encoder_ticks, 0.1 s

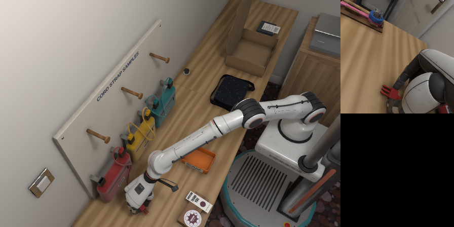R joints -56 64 52 -147 -35 152, 480 733 22, 1 0 -100, 25 97 1, 10, tips 22 44 177, 22 89 178, 9 61 105, -14 57 93, -30 55 85. Torso joints 541. Camera 114 1022 1368, 34 -48 -81, -82 -57 0
1413,2776,2645,373,1654,3774,10,22,44,177,22,89,178,9,61,105,-14,57,93,-30,55,85,541

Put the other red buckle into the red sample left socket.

1413,2778,2644,369,1651,3778,0,22,49,175,23,81,177,9,61,103,-14,57,91,-30,55,82,541
